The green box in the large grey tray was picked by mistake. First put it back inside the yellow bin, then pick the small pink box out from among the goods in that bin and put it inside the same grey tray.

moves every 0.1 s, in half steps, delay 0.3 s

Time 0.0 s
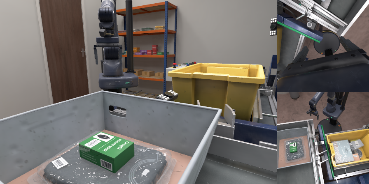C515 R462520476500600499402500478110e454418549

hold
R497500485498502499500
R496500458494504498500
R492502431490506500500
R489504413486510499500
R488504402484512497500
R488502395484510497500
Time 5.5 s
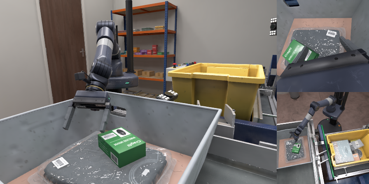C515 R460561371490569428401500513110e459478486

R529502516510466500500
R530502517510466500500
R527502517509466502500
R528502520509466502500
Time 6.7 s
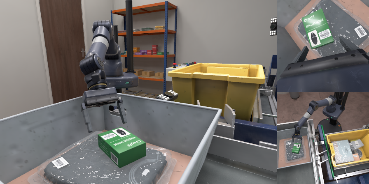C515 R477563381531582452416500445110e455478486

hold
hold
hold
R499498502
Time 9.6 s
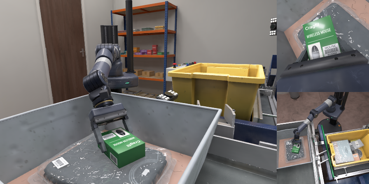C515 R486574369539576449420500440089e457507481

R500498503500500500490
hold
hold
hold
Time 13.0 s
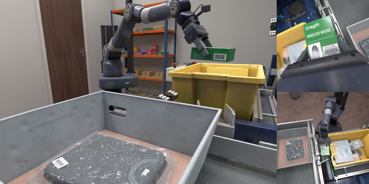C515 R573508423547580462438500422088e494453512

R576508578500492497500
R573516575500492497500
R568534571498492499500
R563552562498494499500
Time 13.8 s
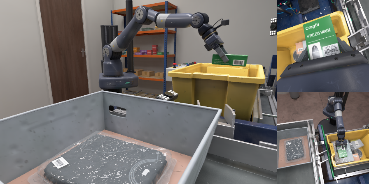C515 R606518454552579467447500415088e509454525

R505588507
R502578501498498499500
R500570500497498497500
R498560499
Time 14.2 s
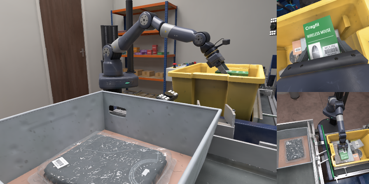C515 R611538459554578467448500415088e515462525

R497546500
R499536502500500497500
R499528502
R497518500
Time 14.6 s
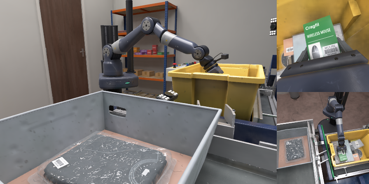C515 R612553458555577467448500414088e518469522

R497508500
hold
hold
hold
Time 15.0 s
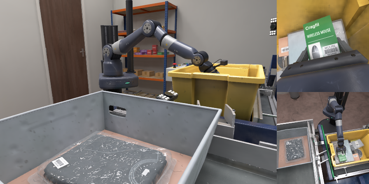C515 R612559458556576467448500414088e519473521

R499498502
R499502502
R499504502
R499498502
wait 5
R497498500500500500522
hold
hold
hold
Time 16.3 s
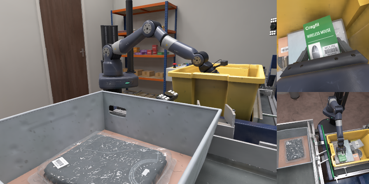C515 R612559458556576467449501414088e519474521

hold
R497482503
R493460505
R494440513499500502500
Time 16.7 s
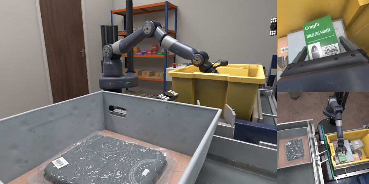C515 R612560458555576467449501414110e519474521

R497430526502498504500
R510444547505496509500
R527470571509492518500
R537498585511490522500
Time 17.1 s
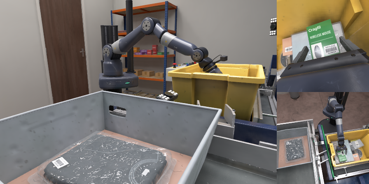C515 R611552459555577467448500414110e518468523

R540508587512488523500
R540512587511488522500
R541512588509490520500
R538514586507492516500
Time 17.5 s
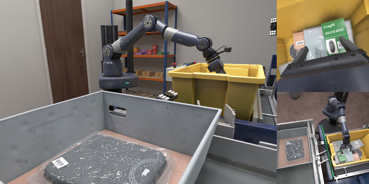C515 R616545474547584474453499412110e521466529

R535514578507494511500
R529512568503496505500
R522512555
R515506535
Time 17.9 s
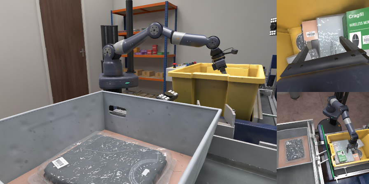C515 R625549492535592484460499408110e529476536

R504502514
hold
R497498500
hold
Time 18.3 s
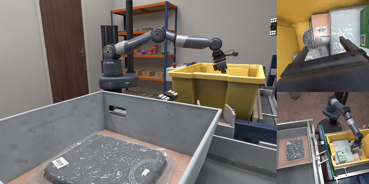C515 R631551504533593485462499408110e533481541

R510506503498498496500
R526520506496496489500
R544532510494492479500
R554538513492490472500
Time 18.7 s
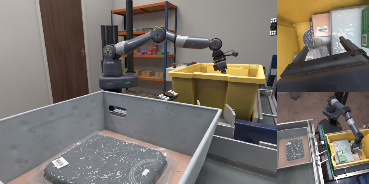C515 R631551504534593485462499408110e533481541

R555544514490492474500
R552544512492492475500
R536540506494494482500
R520534501498498490500
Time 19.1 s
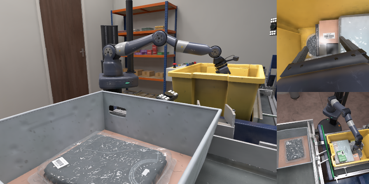C515 R641559507549586483467500406110e535486542

R509520502
hold
R499498502
hold
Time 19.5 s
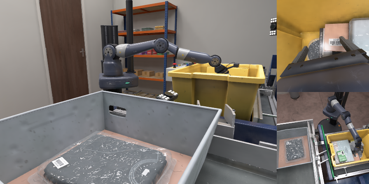C515 R649568508557580482470500405110e537497543

hold
R497500500
R497504500
R497508500
R497510500
R499510504
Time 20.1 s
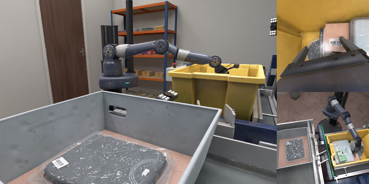C515 R649568508558580482470500405109e537499543

R501510511
R503510518503498500500
R505510525
R504510529
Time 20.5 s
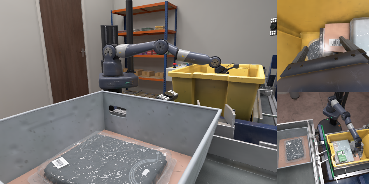C515 R649569508558580481470499405110e537499544

R505510532
R499510533
R495510532
R489510532
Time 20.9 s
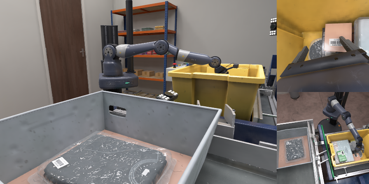C515 R650569511558579481471498404110e538500546

R486510530
R483510527
R483510524
R485512519
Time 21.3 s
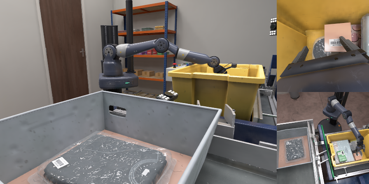C515 R651569517558579481471498404110e538496548

hold
R492512509
hold
R497498500500500500500
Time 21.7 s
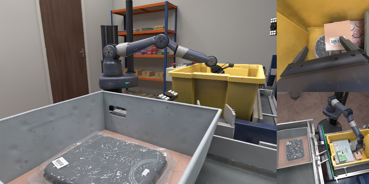C515 R649569521559579481471499404110e538490550

R494492498503504503500
R487482494509508505500
R480480481509512505500
R474488466506518508500
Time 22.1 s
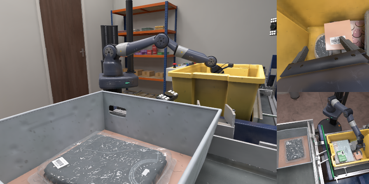C515 R648569521559579481472497404109e538490550

R474496463505520509500
R477500468506516508500
R484500479503510505500
R492498491
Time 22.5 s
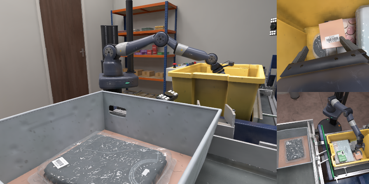C515 R645566517553582480463501407110e537487549

hold
hold
R503506490497500497500
R510516482494502495500
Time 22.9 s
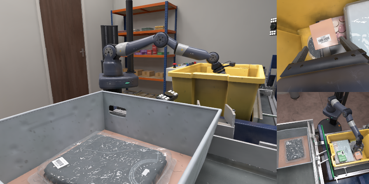C515 R642566512548585478455502410110e537488547

R507526485495502493500
R504528493
R501526496498500499500
R501520498
R500510500
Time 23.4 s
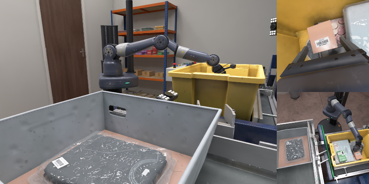C515 R643570509550583475455500411110e537492546

hold
hold
R496498502500500500460
R497498500500500500460
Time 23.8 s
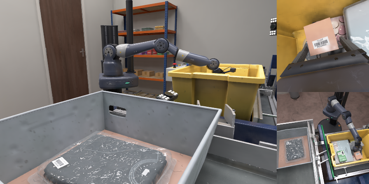C515 R644575508550582474455500411110e538497546

R499498502500500500460
R497498500500500500460
R497498500500500500460
R497498500500500500490
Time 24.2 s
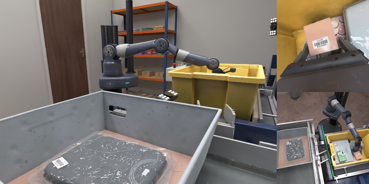C515 R644575508550582474455500411098e538497546

R499498502500500500490
R499498502500500500490
hold
hold
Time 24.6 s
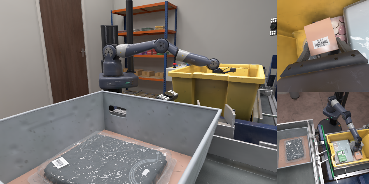C515 R644575508550583474455500411086e538497546

hold
R497498500
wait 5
R496498499
hold
hold
hold
R496478502
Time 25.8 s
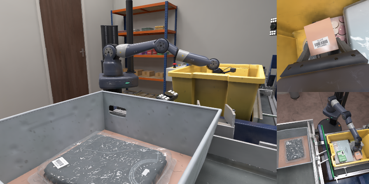C515 R644575508550583474455500411086e538497546

R495456503
R492428504
R489412504
R486396499
R482390490500502500500
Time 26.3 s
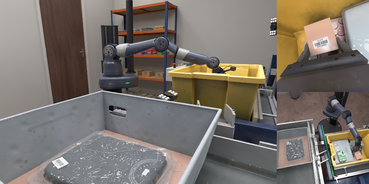C515 R644571508551582474455500411086e537494546

R472390477
R464398465500504500500
R455410450500506500500
R447424438500506500500
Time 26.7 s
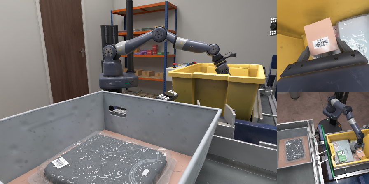C515 R641550507550583474454500411086e534478546

R439440429500506500500
R435450421500508500500
R434462420500508500500
R432466416500508500500
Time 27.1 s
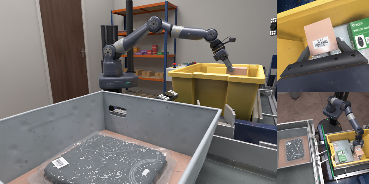C515 R632531497549583473451500413086e526464543

R432468416498508499500
R434470417498508499500
R432470416500508500500
R434470417500508500500
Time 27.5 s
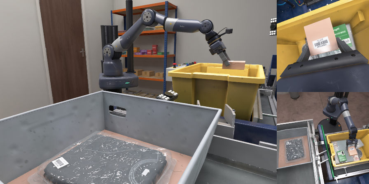C515 R618522479547583470446500416086e517455535

R431470414500508500500
R428474418500508500500
R424478417498508499500
R424484422498508499500
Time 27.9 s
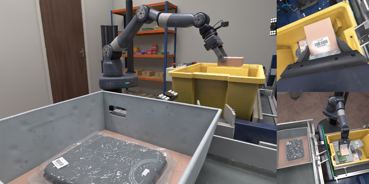C515 R604516460546583467441500419086e510452528

R421488422500508500500
R416492423500508500500
R415498427500508500500
R413500429498508499500
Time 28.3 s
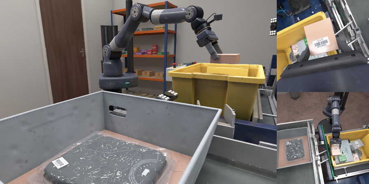C515 R588512441544582464437500423086e502451521

R412506430497508500500
R411510435500510500500
R410512436500510500500
R406512435500508500500
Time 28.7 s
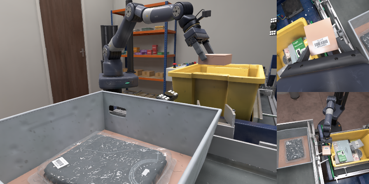C515 R570512424542583462432500426086e495452513

R406512441500508500500
R404512444498508499500
R402514446498508499500
R400514449500508500500
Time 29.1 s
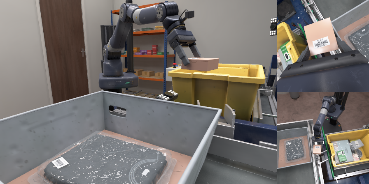C515 R550515409539583460428500431086e487454506

R400512452500508500500
R396512453499508502500
R398514457499508502500
R398512460498508499500
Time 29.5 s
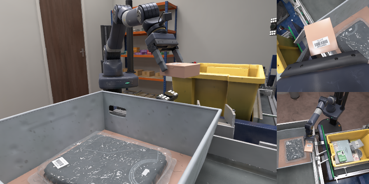C515 R530518397537583457424501435086e478457500

R392514461498508499500
R397516462500508500500
R398528463500508500500
R404542465500506500500
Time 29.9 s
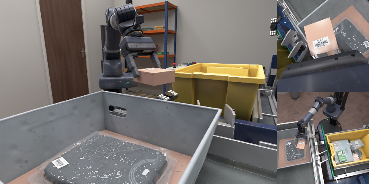C515 R507522387534583455420500440086e468461495

R417558468498506499500
R432574473498506499500
R450588479
R466594488499502502500
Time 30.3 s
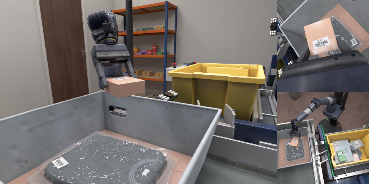C515 R485528378532583453417500444086e458470489

R482592493
R493584496
R498574499
R500562500
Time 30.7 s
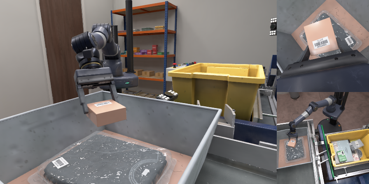C515 R474548373530583452415500447086e453483484

R500554503
R502540501
R500530500
R499520502
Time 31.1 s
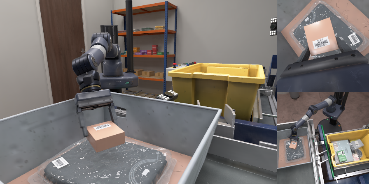C515 R473565372530583452415500447086e453494482

R499508502
R500500503
hold
hold
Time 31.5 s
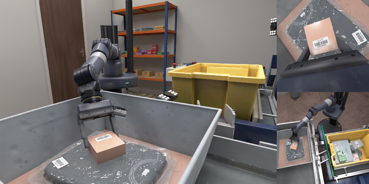C515 R473572372530583452415500447086e453500481

hold
hold
hold
R500496503
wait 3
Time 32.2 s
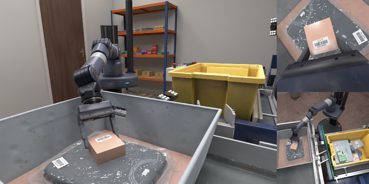C515 R473573372530583452415500447086e453500481

R500498503500500500524
hold
hold
hold
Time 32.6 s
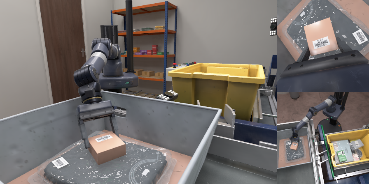C515 R473573372530583452415500447086e453500481

hold
hold
R499486502
R497466503
R495444506
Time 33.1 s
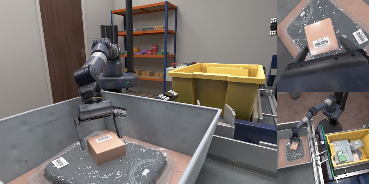C515 R473573372530583452415500447110e453500481

R495430509
R494418511
R494412511
R494410511
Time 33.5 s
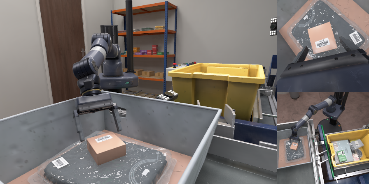C515 R473564373530583452415500447110e453494482

R495414509
R495424509
R496436507
R496458505
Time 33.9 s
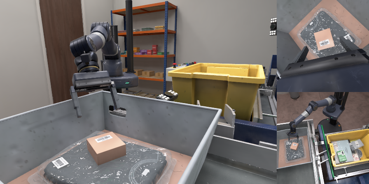C515 R472546375530583452415500447110e452480485

R497480503
hold
hold
hold
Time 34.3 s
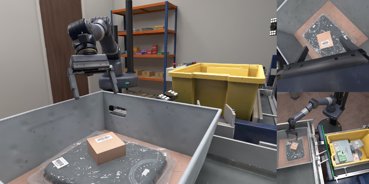C515 R471534376530583452415500447110e452473487

hold
hold
hold
hold
